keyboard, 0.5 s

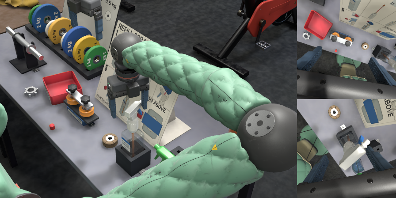R -50 793 910, 0 100 -1, 91 0 42, 88. L -194 669 1157, 0 100 0, 74 0 -67, 110. Camera 1028, 1 64 77, 100 -1 0

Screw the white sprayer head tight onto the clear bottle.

R> a78 r2 s22 e1 L> a2
